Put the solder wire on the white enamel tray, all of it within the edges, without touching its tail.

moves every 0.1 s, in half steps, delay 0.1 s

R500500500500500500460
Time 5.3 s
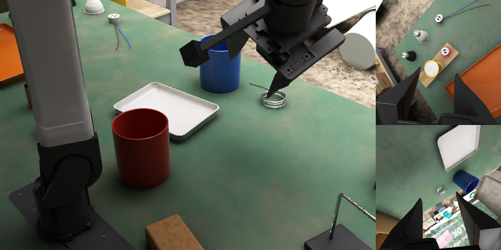C534 R518576398503583555434460563075 L405576515543585530491537408075

R503504507499500497460
R510510518498502492460
R521520535497504482478
R536528552495508471500
R553536565493512460500
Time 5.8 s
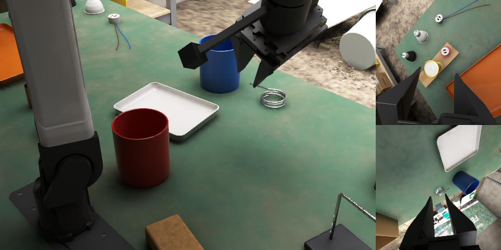C534 R517580402506584554431465563029 L405576515543585530491537408075

R568542575493516452500
R579546577493520448500
R582544576495522445500
R583542570497522446500
R579536562497520448500
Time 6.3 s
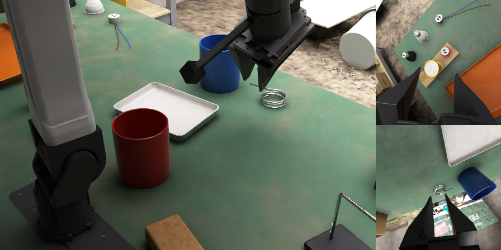C534 R524590415528583548427486567029 L405576515543585530491537408075

R572528551498518456500
R562520540500516462500
R549512527502514471500
hold
hold
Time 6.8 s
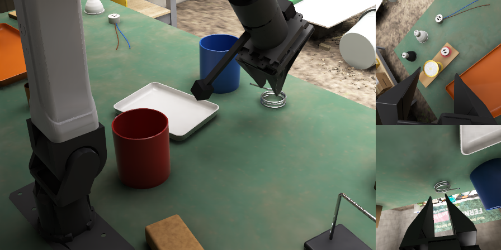C534 R531595421544578545430498571029 L405576515543585530491537408075

hold
R515496507
R522502517504500493500
R535508527506496490500
R543514533508494488500
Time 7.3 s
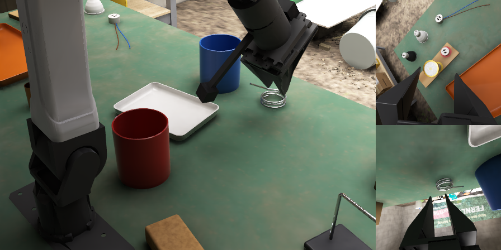C534 R533595422547576545431500572029 L405576515543585530491537408075

R542520531508492488500
R532526525
R521528516504496493500
R510528506502498497500
R503528502498498499500
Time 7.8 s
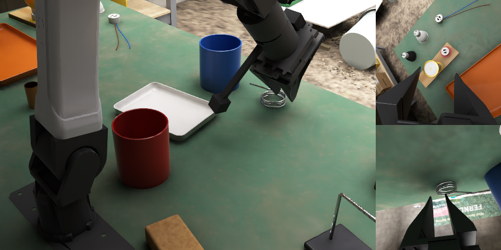C534 R537601425548574547429501571029 L405576515543585530491537408075

R502518501
hold
hold
R504502500501498498497
hold
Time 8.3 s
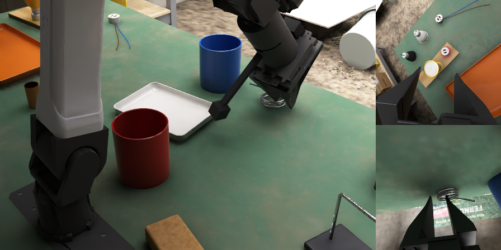C534 R537603425547575546429501571026 L405576515543585530491537408075

R503502502501498498497
hold
R501500503501498498497
hold
R502500501501498498497
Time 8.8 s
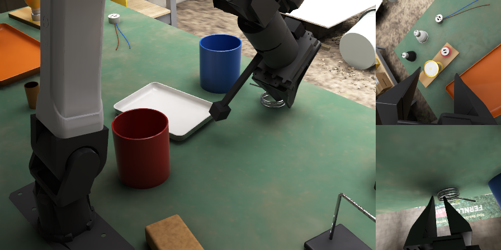C534 R537603425547575547429501571020 L405576515543585530491537408075

hold
R501500503501498498497
R501500503
R501500503501498498497
hold
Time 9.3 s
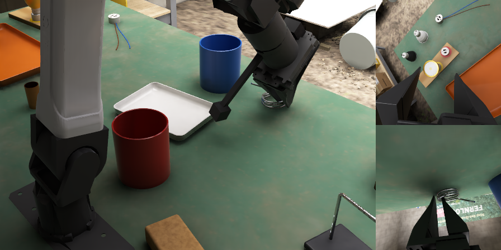C534 R538603425548574547429501571011 L405576515543585530491537408075

R501500503500498500497
hold
R501500503500498500497
hold
hold
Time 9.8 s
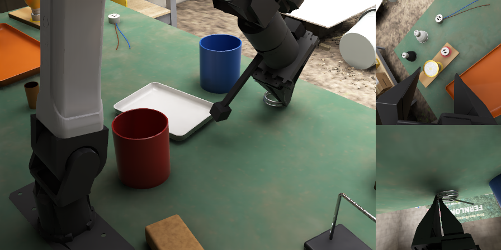C534 R538603425548574547429501571004 L405576515543585530491537408075

R497496498499498502500
R493488496498498503500
R491472496498500503507
R488458497
R487450499499498502500
R485452497500498500500
R485468497
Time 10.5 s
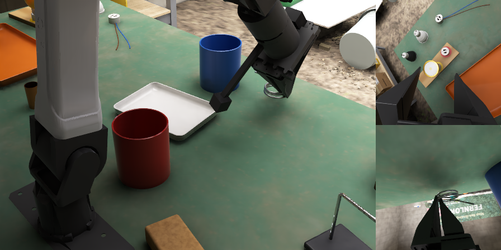C534 R537596425548573548429501570005 L405576515543585530491537408075

hold
R491494496
R495498497
hold
R495496497499502502500
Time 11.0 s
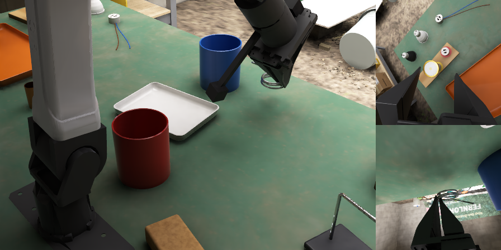C534 R536594425548574547429501570005 L405576515543585530491537408075

R474486488497504505500
R450474478494506506500
R420462470494508506500
R394462461494510506500
R377474454
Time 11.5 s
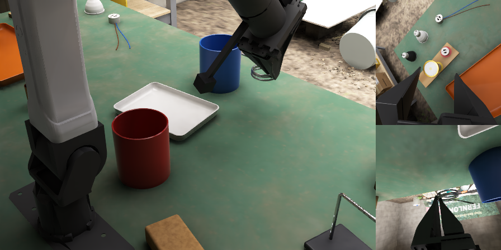C534 R527588423548574547429502570005 L405576515543585530491537408075

R369488452494512506500
R367500455497510505500
R373508461499510502500
R390518472503508499500
R408532484507506497500
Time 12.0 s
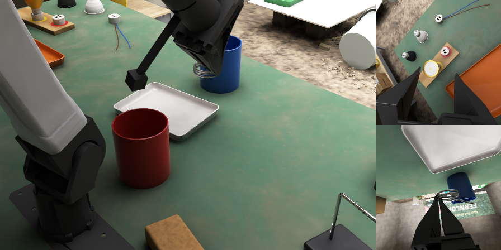C534 R502585418547574548428501569005 L405576515543585530491537408075

R439550492508504495500
R467562500508500495500
R490562508508500495500
R501554513508500495500
R504542512507502497500
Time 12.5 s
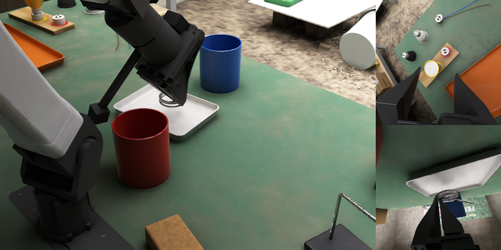C534 R492599415546575548427502568005 L405576515543585530491537408075

R503530509504502498500
R503516509
hold
hold
hold
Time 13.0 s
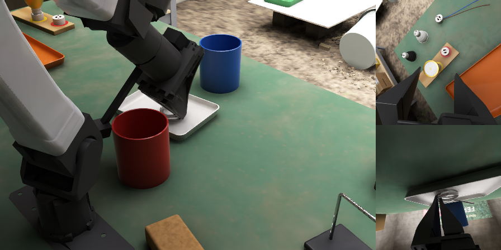C534 R492603416546574548426502568005 L405576515543585530491537408075

R502500501502502501510
hold
hold
hold
R500498500500502500510
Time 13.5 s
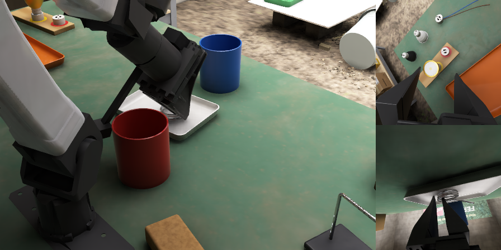C534 R493603416546574548427502568024 L405576515543585530491537408075

R495490492496502502500
R491478485492502505500
R489458476490504505500
R481440466488506507540
R471424456487506506540
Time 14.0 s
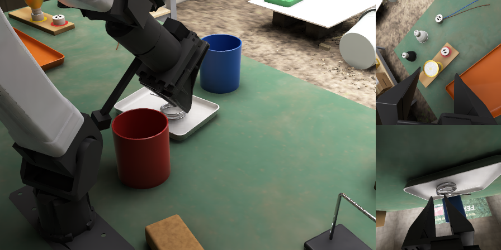C534 R492596416546574549427501568046 L405576515543585530491537408075

R462414447490506505529
R461418449493504503500
R467432455493502503500
R476460463493502503500
hold
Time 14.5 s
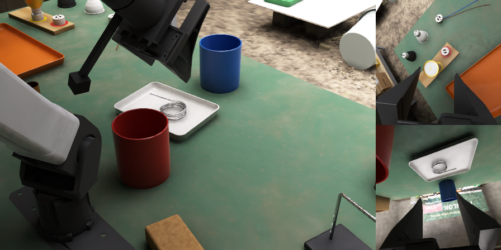C534 R487579412547572551426500568075 L405576515543585530491537408075

hold
hold
hold
hold
hold
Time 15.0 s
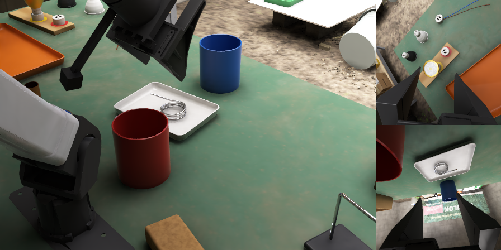C534 R486579410546574549427501568075 L405576515543585530491537408075

hold
hold
hold
hold
hold
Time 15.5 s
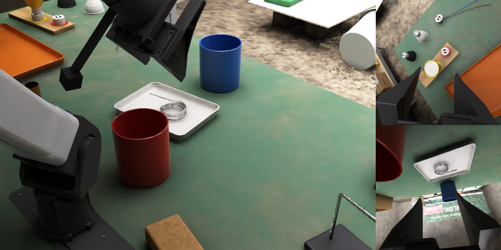C534 R486579410546574549427501568075 L405576515543585530491537408075

hold
hold
hold
hold
hold
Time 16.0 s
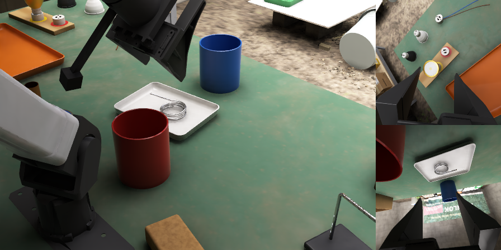C534 R486579410546574549427501568075 L405576515543585530491537408075

done
